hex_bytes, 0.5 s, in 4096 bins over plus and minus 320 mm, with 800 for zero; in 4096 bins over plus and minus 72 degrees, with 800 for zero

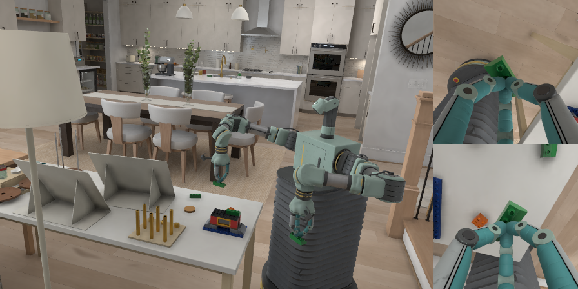R 47 682 1608, 0 100 0, 48 0 88, 0, tips 0 -7 147, 6 4 147, -6 4 147. L 347 683 1125, 0 100 0, -86 0 -50, 0, tips 0 7 147, 7 -5 146, -5 -4 147. Base. Camera 833, 1 29 96, 100 -5 0

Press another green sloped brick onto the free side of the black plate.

8057F8806800800800FFF800800800800800800800800800800809805800800800FFF8008008008008008008008008007FC800800
